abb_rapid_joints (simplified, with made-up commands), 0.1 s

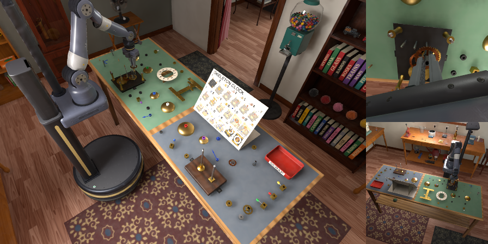R joints -12 33 98 1 50 -11, 459 107 150, -1 -1 -100, 38 -92 0, 11. Torso joints 577. Base. Camera -62 -1179 1099, 38 52 -77, 80 -60 -1
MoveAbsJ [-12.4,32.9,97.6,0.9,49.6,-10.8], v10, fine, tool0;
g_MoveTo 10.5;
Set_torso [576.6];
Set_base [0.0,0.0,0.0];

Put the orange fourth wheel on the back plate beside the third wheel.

MoveAbsJ [-12.4,32.9,97.8,1.0,49.3,-11.1], v10, fine, tool0;
g_MoveTo 7.1;
Set_base [0.1,0.0,0.0];
